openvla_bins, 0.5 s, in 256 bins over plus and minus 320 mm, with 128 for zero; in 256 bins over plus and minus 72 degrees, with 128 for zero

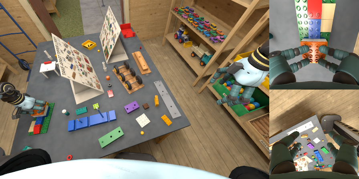R 310 6 398, -8 55 83, -12 82 -56, 76, tips 18 -46 131, 19 46 131, -19 46 131, -19 -46 131. L -566 126 662, 3 55 84, -99 14 -7, 19, tips 19 17 108, 19 -18 108, -19 -18 109, -19 17 108. Base. Head 4 56. Camera 1467, 0 -56 -83

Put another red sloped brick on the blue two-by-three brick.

128 128 128 128 128 128 173 128 128 128 128 128 128 128 128 128 128 128 128 128 121 118 128 128 128 50 128 128 128 128 127 129 128 128 128 128 128 128 128 128 128 128 128
